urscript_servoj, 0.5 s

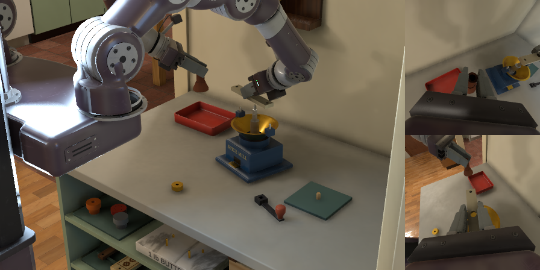R joints 16 50 44 47 -113 -62 -136, 571 -142 219, 24 78 -57, 96 -29 0, 26. L joints 1 52 33 70 118 42 26, 632 72 206, 61 -57 -55, -68 -73 0, 22. Torso joints 821. Base. Camera -704 -1054 896, 68 57 -46, 64 -77 -2
servoj([0.2729, 0.8711, 0.7723, 0.8287, -1.9648, -1.0899, -2.3761]) # right
rq_move(185) # right
servoj([0.0254, 0.9140, 0.5685, 1.2248, 2.0631, 0.7303, 0.4550]) # left
rq_move(196) # left
set_torso([0.821])
set_base([0.000, 0.000, 0.0000])

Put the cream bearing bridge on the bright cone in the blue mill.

servoj([0.2712, 0.9646, 0.7248, 0.7600, -1.9639, -1.0934, -2.3583]) # right
rq_move(254) # right
servoj([0.0261, 0.9123, 0.5694, 1.2263, 2.0629, 0.7325, 0.4538]) # left
rq_move(252) # left
set_base([0.000, 0.000, 0.0002])
